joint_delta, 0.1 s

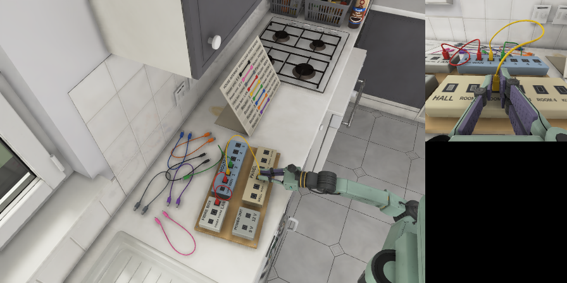R joints 117 72 -78 131 -113 37 15, 673 -297 77, 97 0 -25, 1 -100 3, 12. Torso joints 609. Base. Camera 581 401 1197, 24 -57 -79, -94 -33 -6

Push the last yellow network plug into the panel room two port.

R497501498498500505500488
